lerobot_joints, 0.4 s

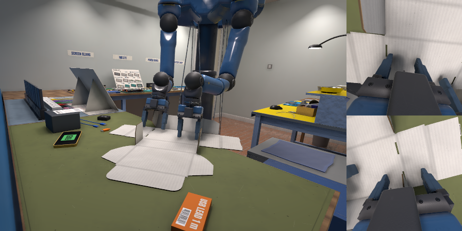R joints -15 0 102 -6 -81 15, 507 -122 24, 38 0 -92, 0 -100 0, 88. L joints -20 17 82 -3 -89 20, 552 54 17, 18 0 -98, -1 -100 0, 62. Torso joints 695. Base. Camera 1262 208 272, -93 -29 -23, -31 95 4
{"right_j1.pos": -15.4, "right_j2.pos": 0.2, "right_j3.pos": 102.3, "right_j4.pos": -5.9, "right_j5.pos": -80.9, "right_j6.pos": 15.1, "right_grip.pos": 94, "left_j1.pos": -20.4, "left_j2.pos": 17.1, "left_j3.pos": 81.8, "left_j4.pos": -3.5, "left_j5.pos": -88.9, "left_j6.pos": 19.8, "left_grip.pos": 66, "t1.pos": 695.0, "forward.pos": 0.0, "left.pos": 0.0, "turn_left.pos": 0.0}

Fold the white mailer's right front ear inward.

{"right_j1.pos": -14.6, "right_j2.pos": 2.2, "right_j3.pos": 96.6, "right_j4.pos": -7.1, "right_j5.pos": -70.7, "right_j6.pos": 15.2, "right_grip.pos": 94, "left_j1.pos": -20.1, "left_j2.pos": 17.1, "left_j3.pos": 84.2, "left_j4.pos": -3.1, "left_j5.pos": -91.4, "left_j6.pos": 19.7, "left_grip.pos": 66, "t1.pos": 694.4, "forward.pos": 0.0, "left.pos": 0.0, "turn_left.pos": 0.0}
